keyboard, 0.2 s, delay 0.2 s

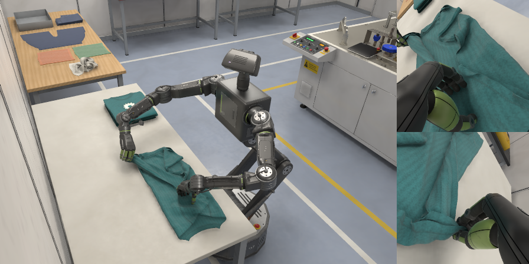R -357 1221 1447, -21 97 -15, 51 -2 -86, 0, tips 17 40 126, 24 54 127, 5 50 127, -13 47 122, -27 49 109. L -17 1255 1198, -1 100 1, 46 1 -89, 50, tips 15 -14 124, 21 -79 126, 3 -79 125, -13 -80 121, -27 -82 109. Base. Camera 1274, 1 58 81, 100 -2 0

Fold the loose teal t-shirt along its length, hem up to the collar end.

R> a2 r12 w15 k1 q2 j1
